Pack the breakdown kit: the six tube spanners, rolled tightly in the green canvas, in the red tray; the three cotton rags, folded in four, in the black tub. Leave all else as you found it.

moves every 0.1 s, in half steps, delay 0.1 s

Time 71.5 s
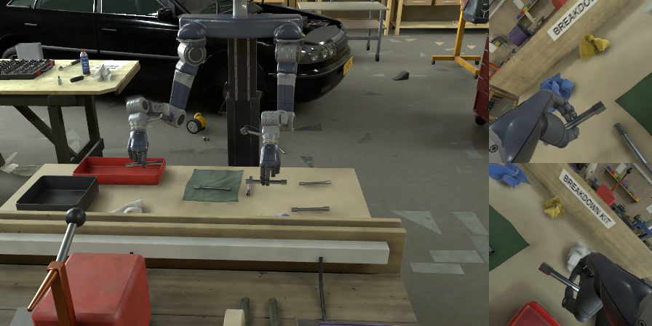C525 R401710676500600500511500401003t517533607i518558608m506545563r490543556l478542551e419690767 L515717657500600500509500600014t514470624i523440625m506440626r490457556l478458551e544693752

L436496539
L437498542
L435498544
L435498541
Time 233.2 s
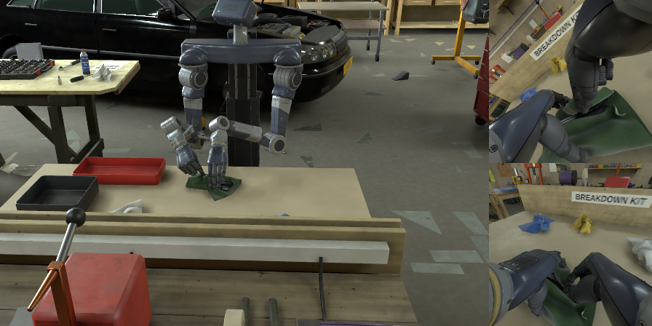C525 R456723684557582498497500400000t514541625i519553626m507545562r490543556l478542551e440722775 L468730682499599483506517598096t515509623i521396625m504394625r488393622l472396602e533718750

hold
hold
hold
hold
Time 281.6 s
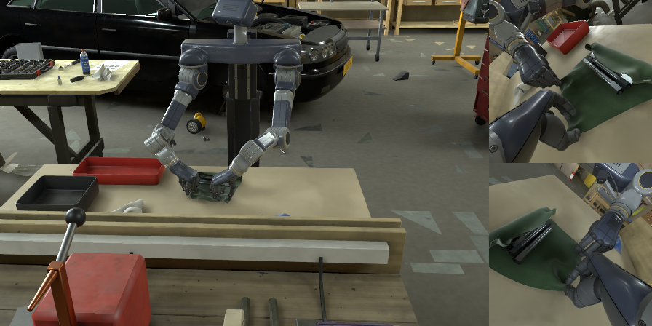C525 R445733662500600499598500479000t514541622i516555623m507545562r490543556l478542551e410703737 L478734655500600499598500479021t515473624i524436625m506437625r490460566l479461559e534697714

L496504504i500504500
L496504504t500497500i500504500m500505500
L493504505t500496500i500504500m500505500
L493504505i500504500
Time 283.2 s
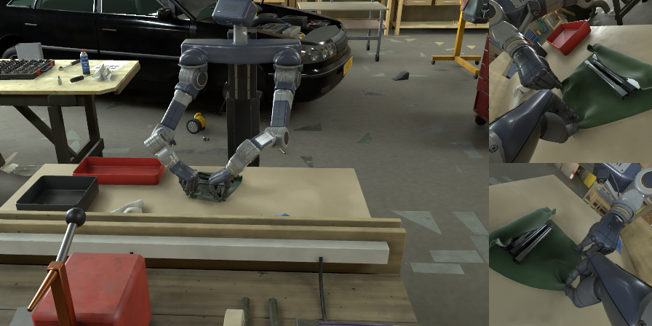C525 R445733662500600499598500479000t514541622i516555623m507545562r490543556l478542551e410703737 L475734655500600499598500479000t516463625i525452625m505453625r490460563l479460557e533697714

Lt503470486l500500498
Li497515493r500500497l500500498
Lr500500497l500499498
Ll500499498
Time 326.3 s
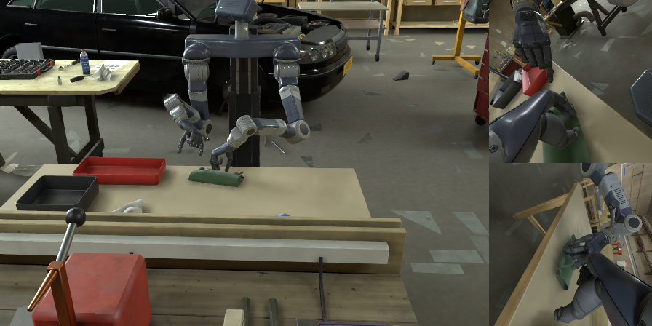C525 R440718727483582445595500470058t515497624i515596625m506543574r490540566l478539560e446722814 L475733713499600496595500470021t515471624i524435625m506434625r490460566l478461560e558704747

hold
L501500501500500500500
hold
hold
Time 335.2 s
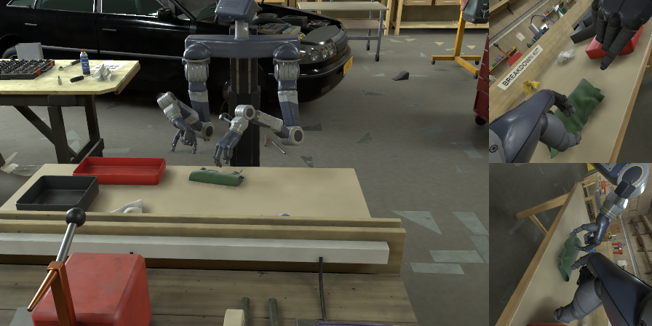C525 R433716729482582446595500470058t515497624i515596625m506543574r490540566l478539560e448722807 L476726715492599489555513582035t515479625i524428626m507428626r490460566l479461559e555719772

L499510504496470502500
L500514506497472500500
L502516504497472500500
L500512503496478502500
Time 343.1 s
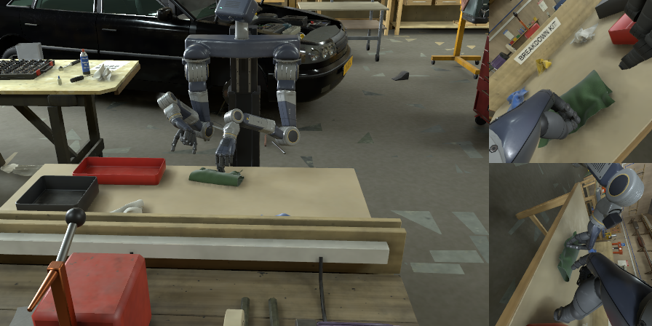C525 R433716729482582446595500470058t515497624i515596625m506543574r490540566l478539560e448722807 L475732711498600492530509595000t515457623i525450625m507449624r490458558l478460552e550717768

Lt500516501i500482501m500485501r500501505
Li500488500m499490501
Lr500500502l500500502
Lr500500502
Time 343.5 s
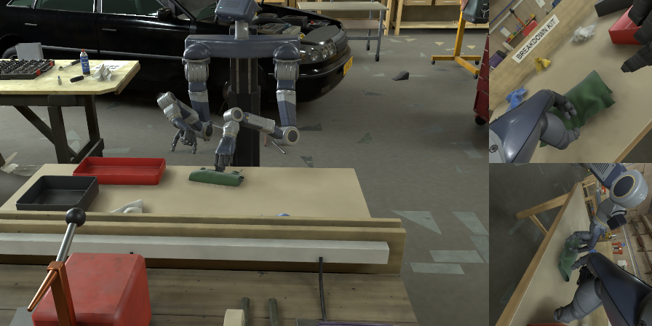C525 R433716729482582446595500470058t515497624i515596625m506543574r490540566l478539560e448722807 L475732711498600493530507595023t515472624i524434625m506434625r490459563l479461559e549717767

Lr500500502
Lr500500502
hold
Lr500501501
Lr500501501
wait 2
L501504501
L501508501500498500500
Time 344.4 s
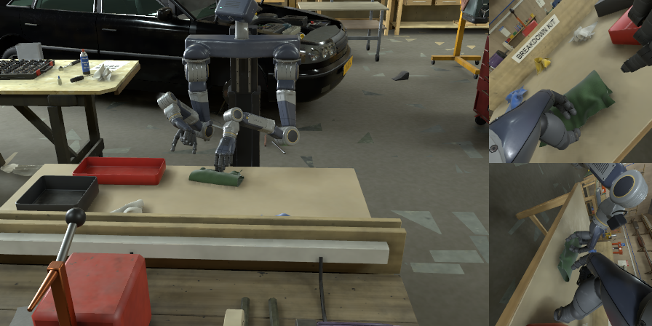C525 R433716729482582446595500470058t515497624i515596625m506543574r490540566l478539560e448722807 L475732711498600493530507595024t515473624i524433625m506433625r490460566l479461560e550717767

L500508503
L500508503
L501506501
L501504501500500500500m500499501
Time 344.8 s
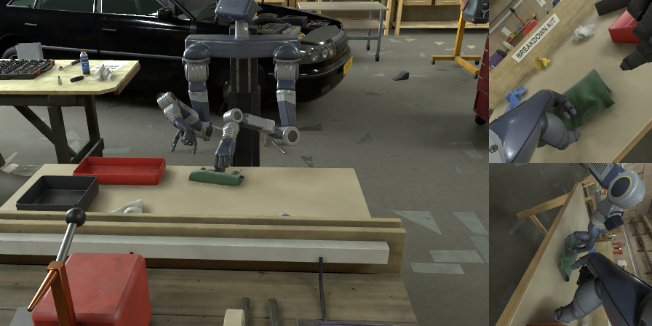C525 R433716729482582446595500470058t515497624i515596625m506543574r490540566l478539560e448722807 L475733712498600493529507595024t515473624i524433625m506434624r490460566l479461560e550717768

hold
Lm500498501
L501504501500500500500t500498500i500502500m500500501
L504504501492500503500t500495499i499501500m500501500r500500499l500500499
L504502501485500505500t500499500i500501500r499500500l501500500
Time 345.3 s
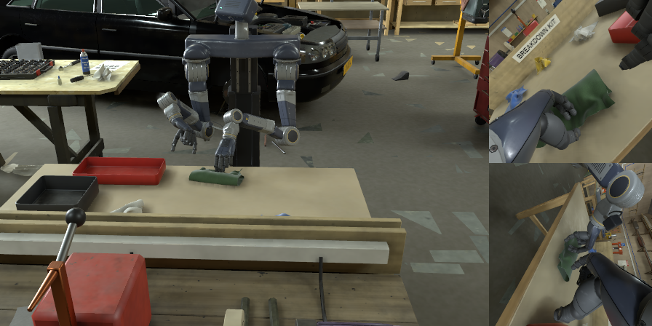C525 R433716729482582446595500470058t515497624i515596625m506543574r490540566l478539560e448722807 L475734711496599488529512595019t515470624i524435625m506436625r490460566l478461559e550718770

L503500503489500503500t500494499i499501500m500502500r500500499l500500499
Lt500491498i499504499m500504499r500500497l501500497
Lt500491497
Lt500496499r500500497
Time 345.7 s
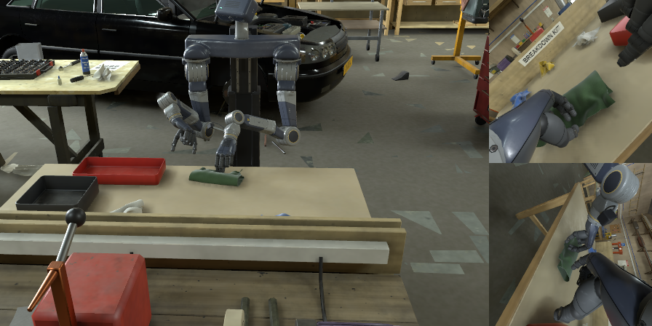C525 R433716729482582446595500470058t515497624i515596625m506543574r490540566l478539560e448722807 L475734711496599485529516594009t515463622i523438624m506439624r490460563l479461557e551719773

Lt500501500r500500497l500500498
Lt499510503i501497502m500495502r500500502l500500502
Lr500500502l500500502
Lm500496501l500501502
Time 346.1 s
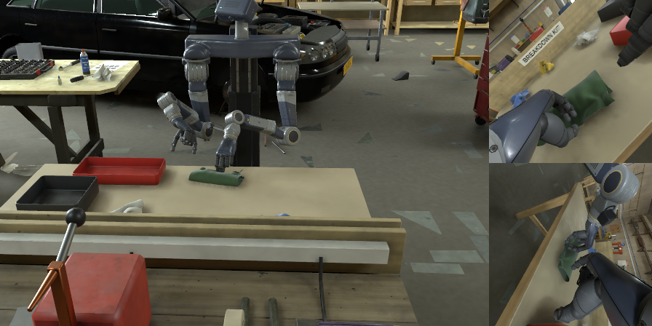C525 R433716729482582446595500470058t515497624i515596625m506543574r490540566l478539560e448722807 L475734711496599485529515594018t515469624i523436626m506436625r490460564l479461558e551719773

L500500503499502501500t500502500i500499500r500500502l500500502
hold
L501500501
Lt501501500
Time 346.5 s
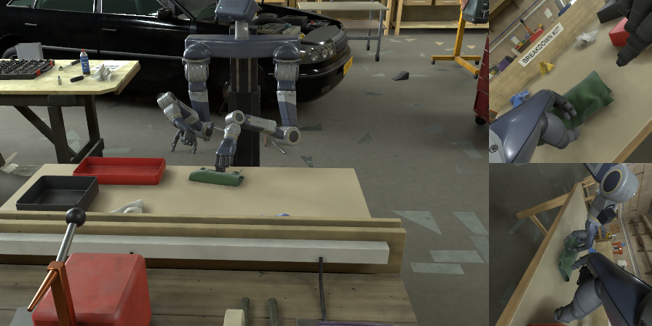C525 R433716729482582446595500470058t515497624i515596625m506543574r490540566l478539560e448722807 L475734712495599485530516594020t515471624i523435626m506435625r490460565l479461559e552719774

L501500501497500500500t501496500i500506500m500504500
L500500500493500502500
L500500500489500503500t500496500i500506499m500505500
L500502500487500505500t500497500i500506499m500505500
L499502499486500503500t500497500i500505500m500505500
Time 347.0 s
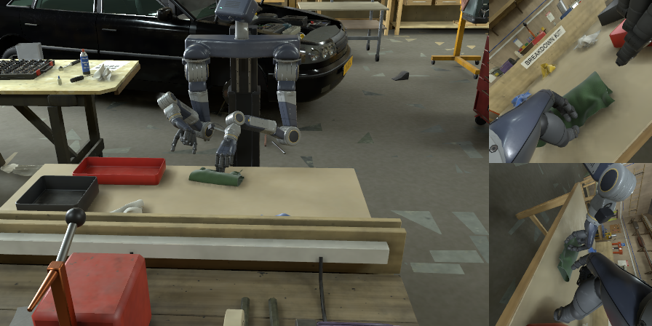C525 R433716729482582446595500470058t515497624i515596625m506543574r490540566l478539560e448722807 L475734711493598479529522593010t515467624i524442625m506440625r490460566l479461560e552720777

L499502499483500504500t500497500m500505500
L500502497478498507500t500497500i500504500m500505500
L501504499472498510500t500497501i500505500m500505500
L501504501473500508500t500497501i500505500m500505500
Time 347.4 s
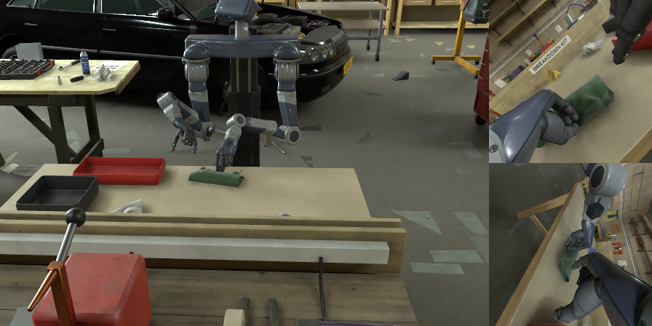C525 R433716729482582446595500470058t515497624i515596625m506543574r490540566l478539560e448722807 L474734710490593465527536589001t515463624i524447626m506446625r490460566l479461560e554722787

L500502503t500497501i500506499m500505500
L500502500496500502500t500496500m500505499
L500502497t500494500
Lt500493499
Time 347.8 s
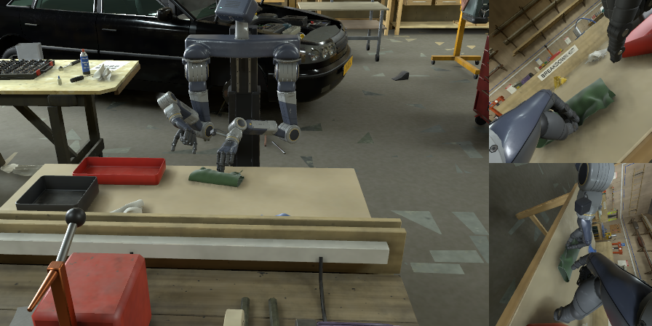C525 R433716729482582446595500470058t515497624i515596625m506543574r490540566l478539560e448722807 L474733709487589457527545585000t515459625i525451625m506451626r490460566l479461560e554722791

Lt500493498i498503499
Lt501485493i496509496m499508496r500499499l500500498
Lt502475488i495514494m498513493r500500497l501500497
Lt503471486i495516493m498514492
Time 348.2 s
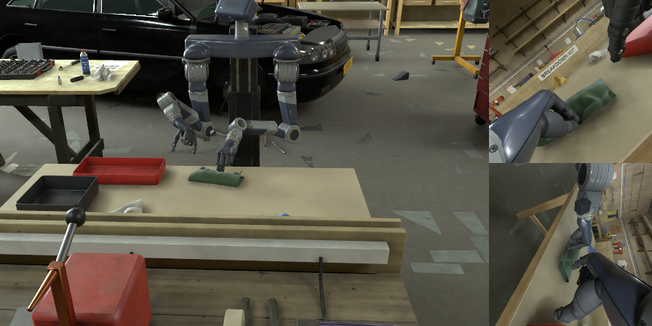C525 R433716729482582446595500470058t515497624i515596625m506543574r490540566l478539560e448722807 L474734709487589457526545585000t515457625i524451625m506453625r490460565l478461558e554722791

Lt503472486r500500497l501499497
Li494513494r500500497
Li495515493l500500498
Lr500500497l500500498
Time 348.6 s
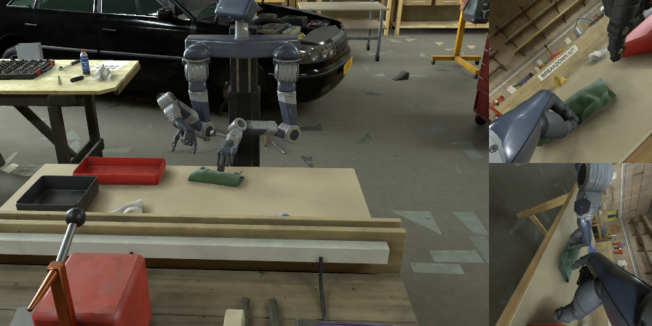C525 R433716729482582446595500470058t515497624i515596625m506543574r490540566l478539560e448722807 L474734709487589457526545585000t515456624i522451625m506455624r490460561l479460555e554722791

L502494504t503477488i496513494m499508494r500500499
L503484508t501494496i497499499m500495499r500500502l500500502
L505472513503504500500t499514500i499485501m501483501r500500502l500500503
L508462515504508498500t499523502i498480501m501478503r499499505l500501503
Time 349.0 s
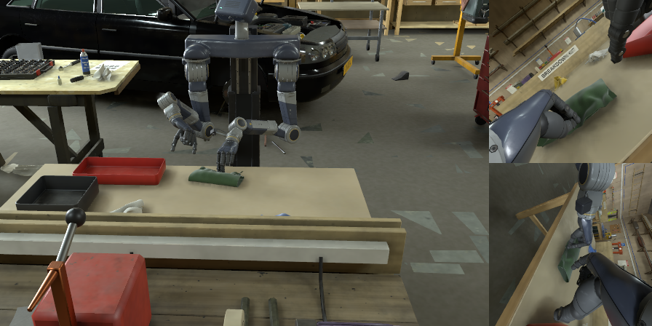C525 R433716729482582446595500470058t515497624i515596625m506543574r490540566l478539560e448722807 L474732710487590457527545585000t516453622i525450625m505452623r490460561l479460555e554722792

L513460515504512498500i500484500m501481502l500500502
L516460518506514497500t500511501i499490500r500499503l500500502
L516462518506514497500r500500502
L512464517504514498500m500499500l500500502
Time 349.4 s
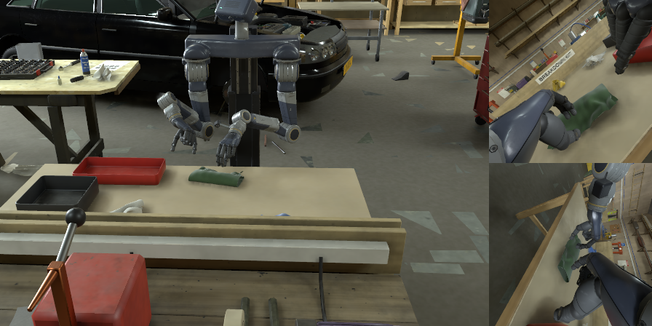C525 R433716729482582446595500470058t515497624i515596625m506543574r490540566l478539560e448722807 L477723714485591462535541584028t515475625i524432625m507431625r490459565l478461558e554722793

L511470515504512498500l501500501
L509478511504508498500
L506488505503504500500
L503494503
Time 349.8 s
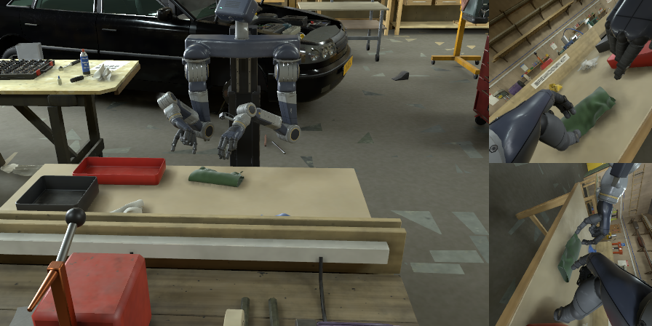C525 R433716729482582446595500470058t515497624i515596625m506543574r490540566l478539560e448722807 L479718716483593466542538582029t515475624i524431625m506431625r490460566l479461559e554722792

hold
hold
hold
L513504501494498503500
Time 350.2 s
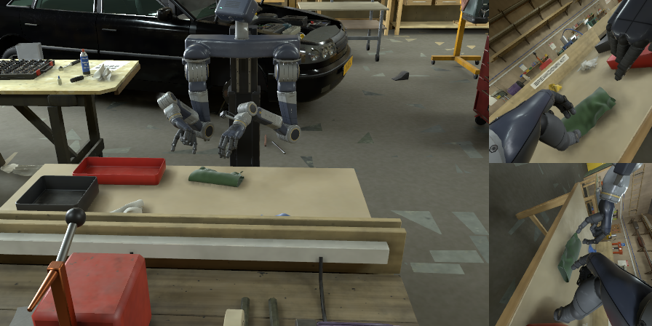C525 R433716729482582446595500470058t515497624i515596625m506543574r490540566l478539560e448722807 L479717716483593467542538582029t515475624i524431625m506431625r490460566l479460559e554722792

L525510499486496506500
L535512497479494511500
L541516497475492512500
L542524495472492512500
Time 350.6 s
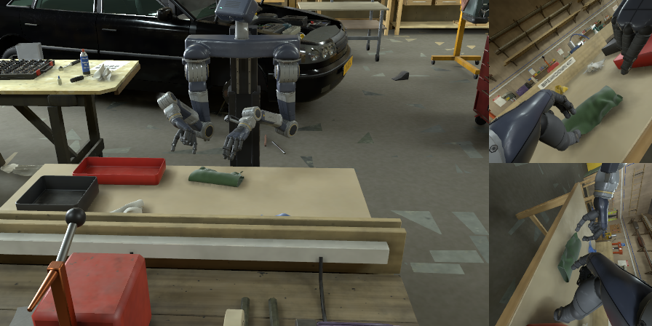C525 R433716729482582446595500470058t515497624i515596625m506543574r490540566l478539560e448722807 L486720715478586454536551578029t515475624i524431625m506431625r490460566l479461559e551720816

L539530493472492510500
L529534492475492509500
L521534492478494509500
L514528494483496506500
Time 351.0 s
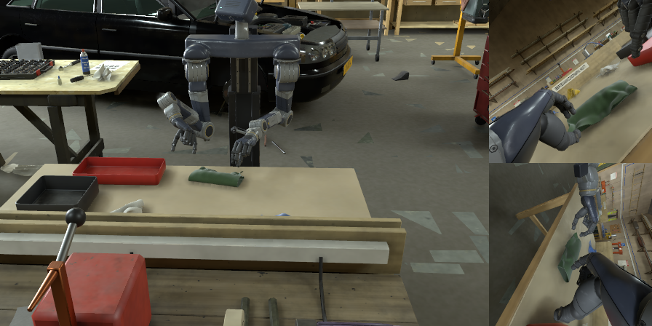C525 R433716729482582446595500470058t515497624i515596625m506543574r490540566l478539560e448722807 L492727713475574438528567569029t515475624i524431625m506431625r490460566l479461559e547713831

L508518497490498505500
hold
L501502501
hold
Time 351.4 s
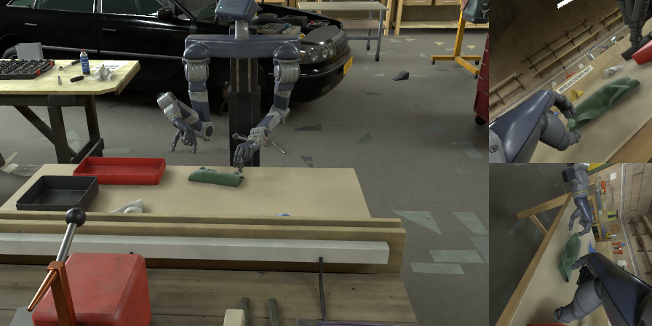C525 R433716729482582446595500470058t515497624i515596625m506543574r490540566l478539560e448722807 L493729712474571434526571566029t515475624i524431625m506431625r490460566l479461559e545712833

hold
L499498499
L496500496
L494500492
L490500491
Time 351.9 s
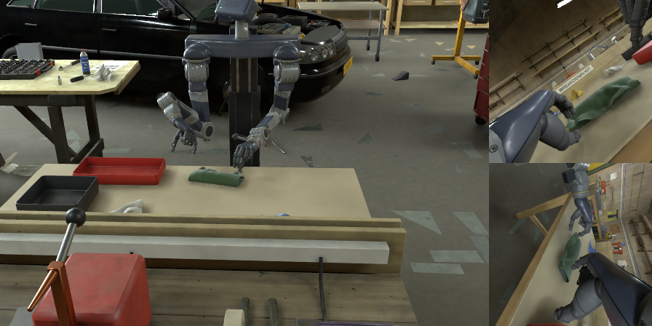C525 R433716729482582446595500470058t515497624i515596625m506543574r490540566l478539560e448722807 L492729711474571434526570566029t515475624i524431625m506431625r490460566l479461559e544713832

L490502491
L490502491497500500500
L491500489
L493500490
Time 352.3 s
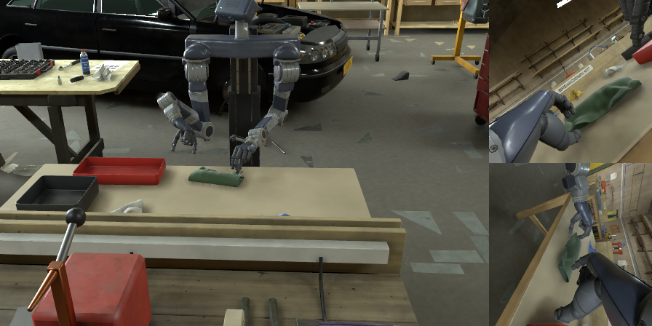C525 R433716729482582446595500470058t515497624i515596625m506543574r490540566l478539560e448722807 L490730708475570434526571566029t515475624i524431625m506431625r490460566l479461559e541714830

L494498489
L495496487
L495494487
L494494489
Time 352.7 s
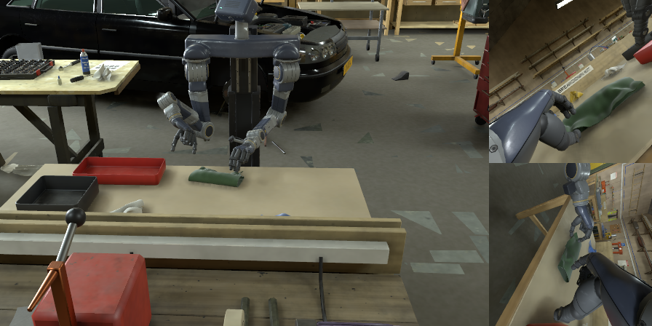C525 R433716729482582446595500470058t515497624i515596625m506543574r490540566l478539560e448722807 L489729705475570434526571565029t515475624i524431625m506431625r490460566l479461559e540715826

L497492489
L497490489
L494488492
L494488495
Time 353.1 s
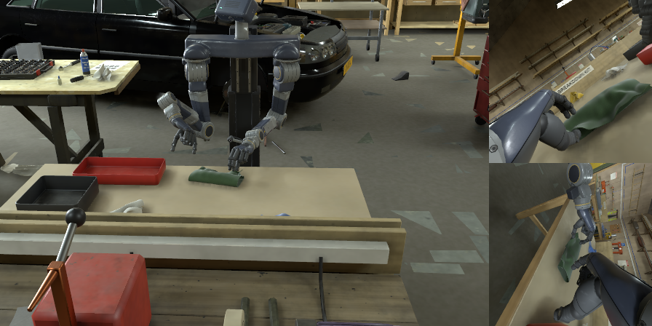C525 R433716729482582446595500470058t515497624i515596625m506543574r490540566l478539560e448722807 L487728703475570434526571565029t515475624i524431625m506431625r490460566l479461559e540717823

L494488497
L492488500
L493490502
hold
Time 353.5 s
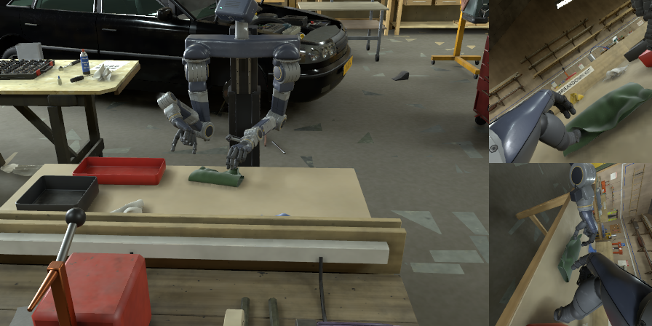C525 R433716729482582446595500470058t515497624i515596625m506543574r490540566l478539560e448722807 L485726702475570434526571565029t515475624i524431625m506431625r490460566l479461559e539717822

hold
L500498503
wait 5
Le510504495
L499498501
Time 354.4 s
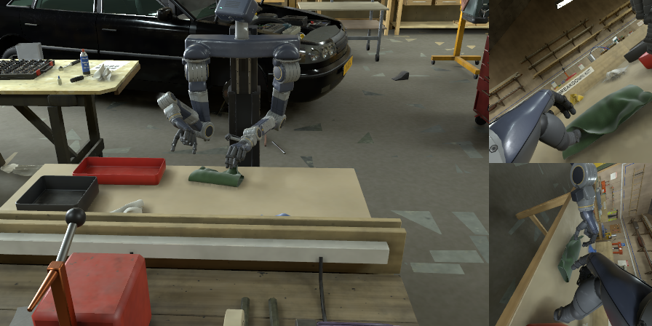C525 R433716729482582446595500470058t515497624i515596625m506543574r490540566l478539560e448723807 L485725702475570434526571565029t515475624i524431625m506431625r490460566l479461559e540717822

L496498502
L492498503
L488498508
L485496508
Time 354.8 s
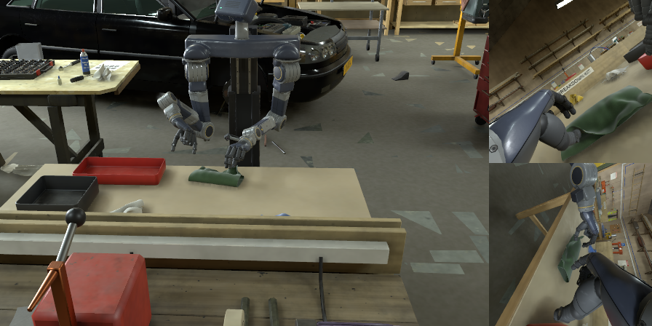C525 R433716729482582446595500470058t515497624i515596625m506543574r490540566l478539560e448723806 L484725702475570434526571565029t515475624i524431625m506431625r490460566l479461559e538717822

L486496506
L486496506501500501500
L483496506
L483498506
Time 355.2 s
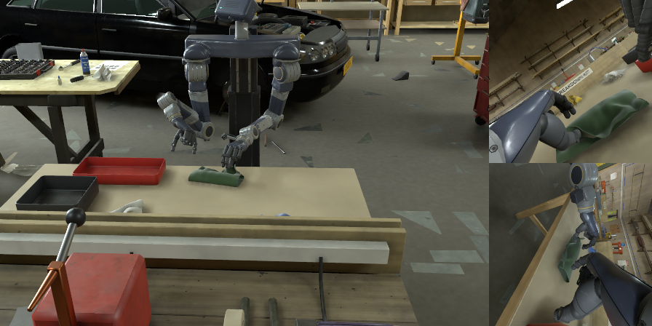C525 R433716729482582446595500470058t515497624i515596625m506543574r490540566l478539560e448723806 L480724703474571434525571566029t515475624i524431625m506431625r490460566l479461559e535716823

L486498506
L489496506
L493496505
L494498503
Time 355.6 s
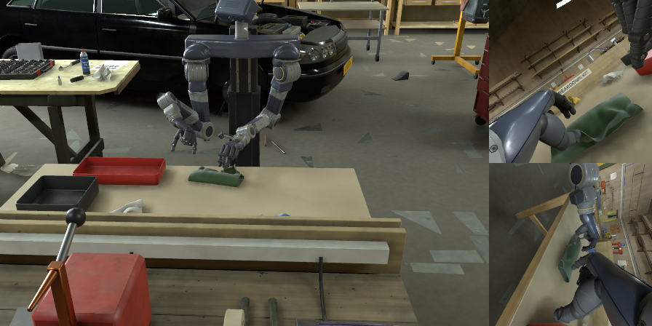C525 R433716729482582446595500470058t515497624i515596625m506543574r490540566l478539560e448723806 L477724704474571434525571566029t515475624i524431625m506431625r490460566l479461559e531715824

hold
hold
hold
hold
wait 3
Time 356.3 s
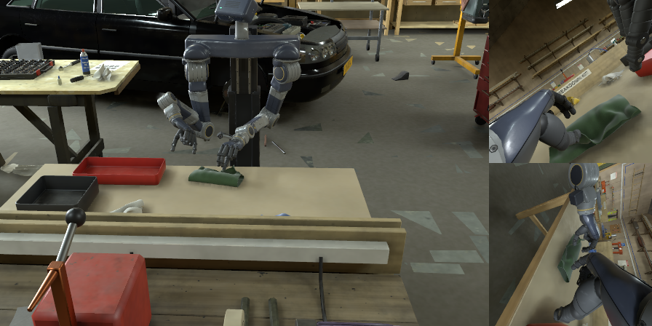C525 R433716729482582446595500470058t515497624i515596625m506543574r490540566l478539560e448723806 L476724704474571434525571566029t515475624i524431625m506431625r490460566l479461559e531714824

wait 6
L504500501504500498500
L506502500507500498500
L507502498510498495500e522514476
L507502498513498495500
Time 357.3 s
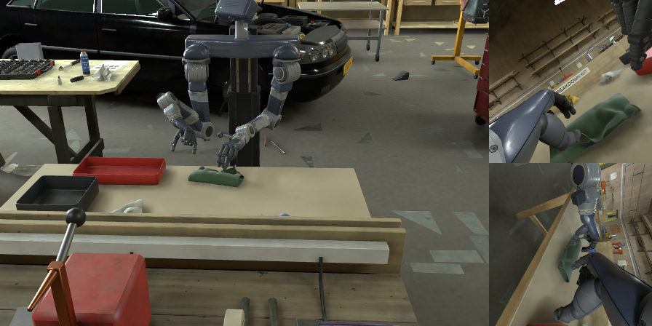C525 R433716729482582446595500470058t515497624i515596625m506543574r490540566l478539560e448723806 L477725704476574437526567569029t515475624i524431625m506431625r490460566l479461559e534716821

L508502497513498495500
L508504497513498495500
L507504498513498495500
L508504500513498495500
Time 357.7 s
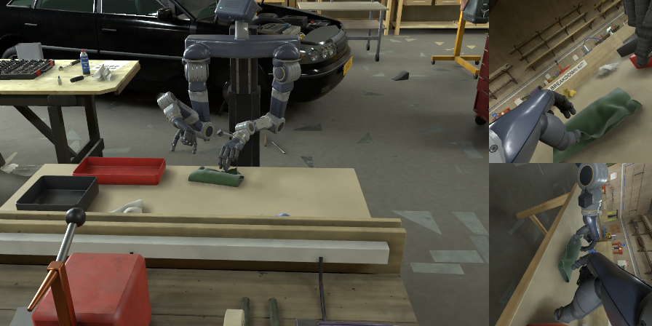C525 R433716729482582446595500470058t515497624i515596625m506543574r490540566l478539560e448723806 L479726703480582446528558577029t515475624i524431625m506431625r490460566l479461559e537719815

L506502500508498497500
L504500501504498498500
hold
L501498501501500499500
